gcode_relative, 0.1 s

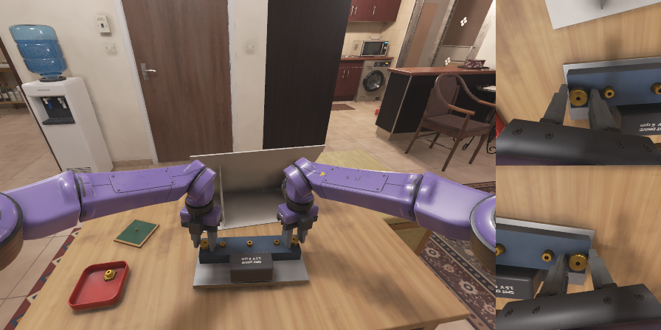R 570 -127 67, 0 0 -100, 37 -93 0, 36. L 556 121 67, -1 0 -100, -21 -98 0, 35. Base. Camera 126 0 567, 86 0 -50, 0 -100 0

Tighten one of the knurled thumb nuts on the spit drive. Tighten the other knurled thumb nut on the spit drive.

T1 G91 G1 X0.7 Y0.7 Z0.7 A0.5 B0.1 C11.6 S35.7
T2 G91 G1 X-0.6 Y-0.9 Z0.2 A0.1 B0.0 C11.8 S35.3
